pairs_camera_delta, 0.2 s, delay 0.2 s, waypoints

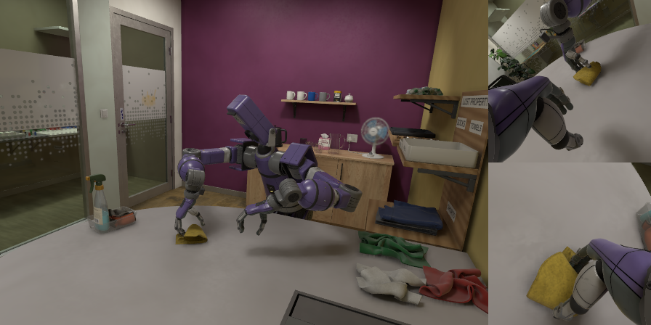R -218 282 1261, 37 86 34, -87 45 -19, 72, tips 15 3 125, 21 90 126, 4 91 126, -13 91 122. L 25 258 1130, -22 95 24, 97 24 -9, 47, tips 15 -16 125, 21 -78 126, 4 -78 126, -12 -79 121. Base. Camera 617, 4 -97 -22

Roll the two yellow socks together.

R: position x=+3 y=-6 z=-3 rotation rx=-4.0 ry=-1.0 rz=+12.5 grip=+2 thumb thumb_x=+0 thumb_y=+0 thumb_z=+0 index index_x=+0 index_y=+0 index_z=+0 middle middle_x=+0 middle_y=+0 middle_z=+0 ring ring_x=+0 ring_y=+0 ring_z=+0 | L: position x=+0 y=+0 z=+0 rotation rx=-0.1 ry=+0.0 rz=+0.1 grip=-1 thumb thumb_x=+0 thumb_y=+0 thumb_z=+0 index index_x=+0 index_y=+1 index_z=+0 middle middle_x=+0 middle_y=+0 middle_z=+0 ring ring_x=+0 ring_y=-1 ring_z=+0 | base forward=+1 left=+0 turn_left=+0.0
